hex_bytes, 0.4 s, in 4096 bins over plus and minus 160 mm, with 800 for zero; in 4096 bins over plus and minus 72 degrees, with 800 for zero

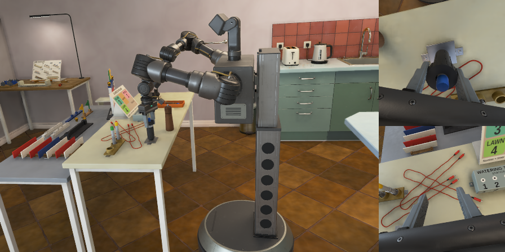R -304 458 1826, -68 73 6, 8 0 100, 54. L -255 579 1609, 0 100 0, -52 0 -85, 47. Base. Camera 682, -2 35 94, 100 6 0

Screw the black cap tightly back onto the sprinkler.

80080080080080080082C7F880185B800800800A9F800800800
